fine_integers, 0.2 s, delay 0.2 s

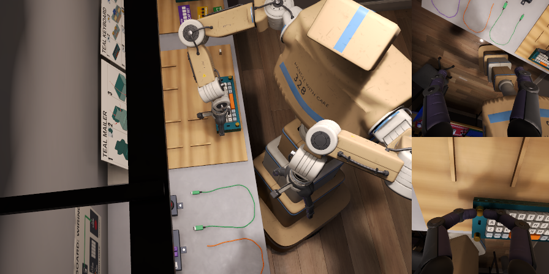R 283 -252 47, 0 0 -100, -43 -90 1, 10, tips 0 -14 130, 0 12 131. L 353 208 472, 0 0 -100, 0 -100 0, 126, tips 0 75 146, 0 -74 147. Base. Camera 721 395 1633, -21 -37 -91, -83 56 -3
28302,-25204,4750,30606,-6851,-41,954,0,-1405,13006,0,1209,13069,35307,20809,47220,31410,3,-39,12610,0,7455,14602,0,-7401,14657,0,0,0

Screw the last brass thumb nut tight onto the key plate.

28163,-25217,4713,23967,-20154,-78,0,0,-262,12272,0,-561,11915,35296,20819,47219,31410,3,-20,12610,0,7455,14602,0,-7401,14657,19,13,-2
